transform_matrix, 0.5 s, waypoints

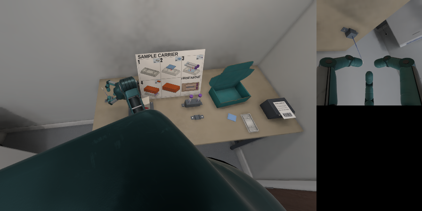R -6 554 947, -65 54 -53, -70 -16 70, 30, tips 0 -26 137, 19 11 136, -19 11 136. Base. Head 64 60. Camera 59 60 1538, 22 45 -87, 90 -44 0
matrix: -0.292 -0.701 -0.650 -0.006 -0.827 -0.156 0.540 0.554 -0.480 0.696 -0.535 0.947; gripper: 0.030; thumb: 0.000 -0.026 0.137; index: 0.019 0.011 0.136; middle: -0.019 0.011 0.136
base: 0.000 0.000 0.000
head: 1.118 1.047

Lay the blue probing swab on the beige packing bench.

matrix: -0.741 -0.337 -0.581 -0.043 -0.623 0.021 0.782 0.580 -0.252 0.941 -0.226 0.954; gripper: 0.025; thumb: 0.000 -0.021 0.136; index: 0.019 0.011 0.137; middle: -0.018 0.010 0.136
